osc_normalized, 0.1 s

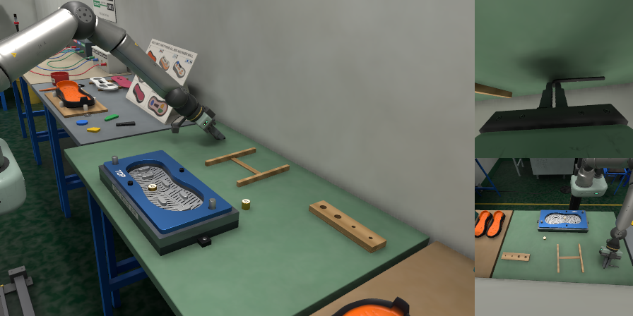R 788 64 20, 69 -15 -71, 22 98 0, 5. Base. Camera 44 -1019 538, 55 72 -42, 81 -59 4

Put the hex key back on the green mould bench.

[0.000, 0.001, -0.009, 0.000, 0.000, 0.000, 1.00, 0.000, 0.000, 0.000]
